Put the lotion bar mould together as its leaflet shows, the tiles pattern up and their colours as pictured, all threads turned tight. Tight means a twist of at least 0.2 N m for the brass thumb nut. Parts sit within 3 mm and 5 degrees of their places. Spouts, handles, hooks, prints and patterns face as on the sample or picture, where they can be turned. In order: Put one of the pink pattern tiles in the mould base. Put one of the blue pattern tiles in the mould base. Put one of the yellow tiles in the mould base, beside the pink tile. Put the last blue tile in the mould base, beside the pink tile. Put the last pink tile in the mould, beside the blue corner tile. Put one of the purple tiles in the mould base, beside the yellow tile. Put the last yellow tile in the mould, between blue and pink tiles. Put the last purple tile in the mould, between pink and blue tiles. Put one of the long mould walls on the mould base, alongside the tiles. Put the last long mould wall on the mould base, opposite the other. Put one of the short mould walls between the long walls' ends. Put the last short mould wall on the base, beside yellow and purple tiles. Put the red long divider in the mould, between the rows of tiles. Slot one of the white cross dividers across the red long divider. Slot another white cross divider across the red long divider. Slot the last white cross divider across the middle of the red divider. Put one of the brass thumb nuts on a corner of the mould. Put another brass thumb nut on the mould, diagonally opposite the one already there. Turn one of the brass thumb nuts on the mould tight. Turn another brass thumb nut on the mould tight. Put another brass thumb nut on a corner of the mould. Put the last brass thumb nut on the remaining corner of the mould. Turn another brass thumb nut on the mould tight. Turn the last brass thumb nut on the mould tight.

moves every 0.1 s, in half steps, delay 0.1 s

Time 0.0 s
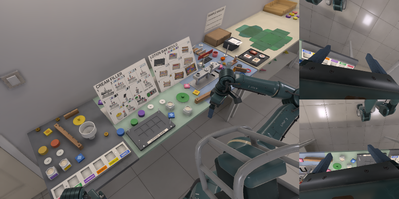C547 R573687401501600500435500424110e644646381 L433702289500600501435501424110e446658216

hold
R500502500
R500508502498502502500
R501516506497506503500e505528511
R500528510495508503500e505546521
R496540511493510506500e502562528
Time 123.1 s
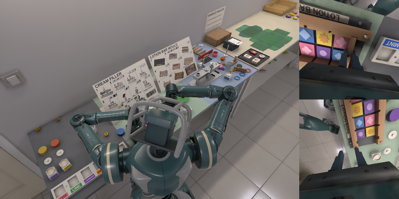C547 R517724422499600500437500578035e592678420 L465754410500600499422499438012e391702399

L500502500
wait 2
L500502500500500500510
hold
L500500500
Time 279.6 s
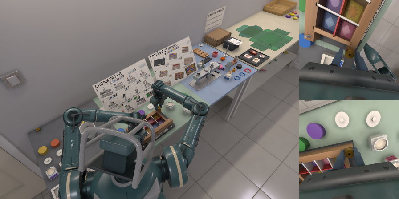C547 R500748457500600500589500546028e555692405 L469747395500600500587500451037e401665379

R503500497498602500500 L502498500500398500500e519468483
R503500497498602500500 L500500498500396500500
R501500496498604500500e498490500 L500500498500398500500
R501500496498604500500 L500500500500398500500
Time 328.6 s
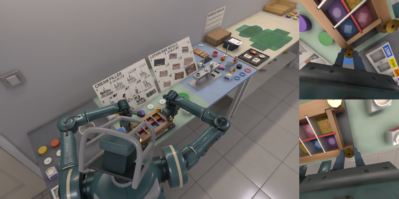C547 R519747433500600500588500547028e578700387 L450747418500600500462500407027e384688384

R500500500500602498500 L498498502500602500500
R500500500500602498500 L498498502500602500500
R500500500500602500500e500496498 L498498502500602500500
R500500500500602500500 L499498504500602500500
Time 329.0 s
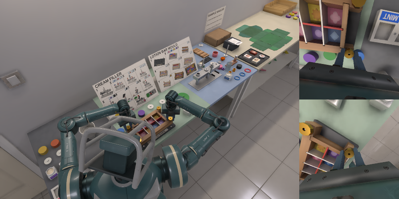C547 R519748433500600500596500471028e578700387 L450747418500600500408500461027e384691384

R500500500500604500500 L499498504500602500500
R500500500500604500500 L499498504500602500500
R500500500500602500500 L499498504500602500500e500502500
R500500500500602500500e500492498 L499498504500602500500
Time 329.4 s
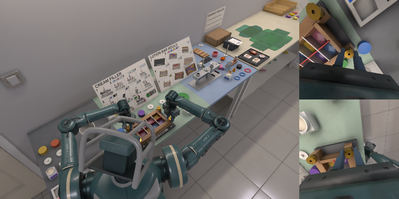C547 R519748432500600500546500411028e578700387 L450747418500600500407500537027e384692384

R500500500500602500500 L499498504500596498500
R500500500500604500500 L499498504500560498500
R500500500500596500500
R500500500500558500500 L499498504502502500500
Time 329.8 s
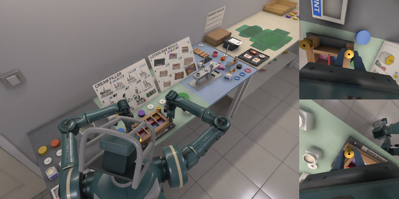C547 R519748432500600500471500404028e578699386 L450747418500600500441500581027e384693384

R500500500500520500500
hold
hold
R500500500500500500510 L499498504500498500510
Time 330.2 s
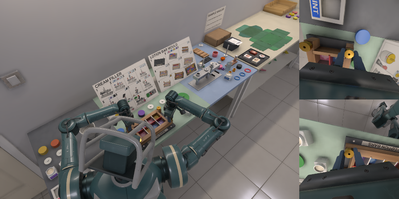C547 R519748432500600500455500411028e578699386 L450747418500600500442500581027e384693384

R500500500500500500508
hold
hold
R500500500500476500500 L500500498502476500500
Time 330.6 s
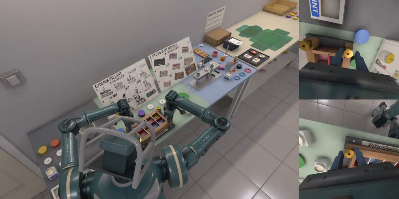C547 R519748432500600500455500411036e578699386 L450747419500600500441500581037e384693384

R500500500500434498500 L500500498502434500500
R500500500500406498500e498492500 L500500500500406500500
R500500500500400500500 L500500500498400500500e500488498
R500498500500398500500 L500500500500398500500
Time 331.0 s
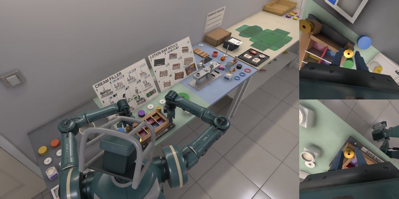C547 R519748432500600500515500401036e578698387 L450747419500600500405500532037e384691384

R500500500500398500500 L500498500500398500500
R500502500498396500500 L502500500500398500500
R500500500498398500500 L500500500500398500500
R500500500500398500500 L500500500500396500500
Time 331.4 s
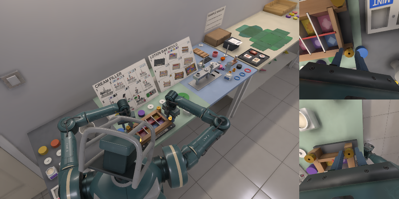C547 R519748432500600499581500441036e578699387 L450747419500600500411500455037e384690384

R500500500500398500500 L500500500500398500500
R500500500500398500500 L500500500500398500500
R500500500500398500500 L500500500500398500500e502484498
R500500500500396500500 L500500500500398500500
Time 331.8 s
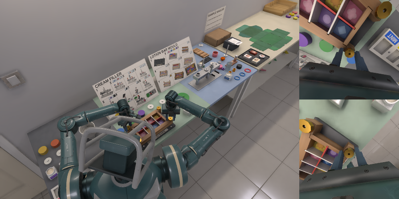C547 R519748432500600500599500516036e578700387 L450747419500600500469500405037e384687384

R500500500500398500500 L500500500500398500500
R500500500500400500500e500494498 L500500500500398500500
R500498500498398500500 L500500500500398500500
R500498500498396500500 L500500498500398500500
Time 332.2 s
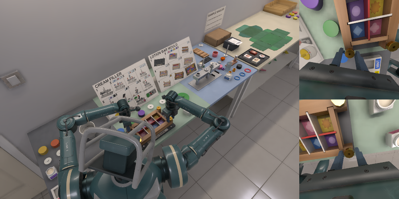C547 R519747432500600500559500581036e578699387 L450747419500600500545500411037e384685383

R500500500500398500500 L500500498500398500500
R500500500500398500500 L500500500500398500500
R500500500500398500500 L500500500500398500500e505480497
R500500500500398500500 L500500500498398502500
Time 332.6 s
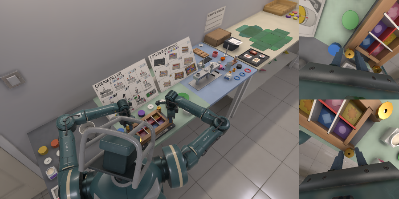C547 R519747432500600500485500599036e578700387 L450747419500600500595500468037e385682383

R500500500498396500500e498496500 L502498500498396500500
R500500500498398500500 L502500500500398500500
R500500500500398500500 L500500500500400502500
R500500500500398500500 L500500500500398502500
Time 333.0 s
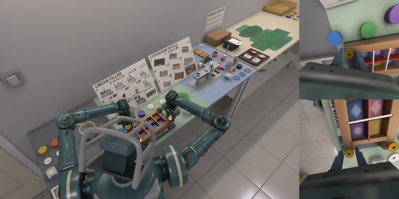C547 R519747432500600500419500559036e578700387 L450747419500600500590500544037e386679382

R500500500500398500500 L500500500500396500500
R500500500500398500500 L500500500500398500500
R500500500500398500500e500494498 L500500500500398500500
R500500500500396500500 L500500500500420500500
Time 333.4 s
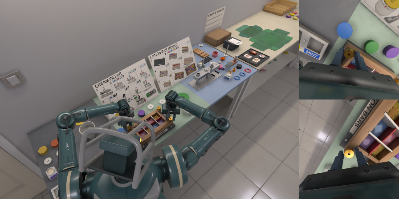C547 R519748432500600500401500485036e578700386 L450747419500600500531500595037e387675381

R500500500500398500500 L500500498500464500500
R500500500500420498500 L500500500500492500500
R500500500500464500500
R500500500500492500500
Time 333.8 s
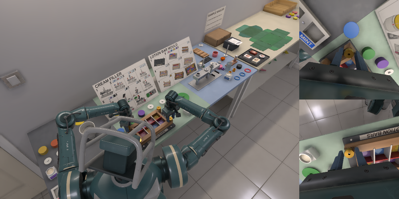C547 R519747432500600500424500435036e578700387 L450747419500600500516500599037e388674381

hold
hold
R500500500500500500487 L500500500500500500486
hold
hold
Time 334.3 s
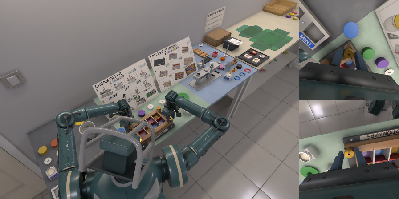C547 R519747432500600500424500435030e578700387 L450747419500600500516500599031e388674381

hold
hold
R500500500500500500492 L500500500500500500494
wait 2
R500500500500524500500 L500500502500524500500
R500500500500566500500 L500500502500564500500
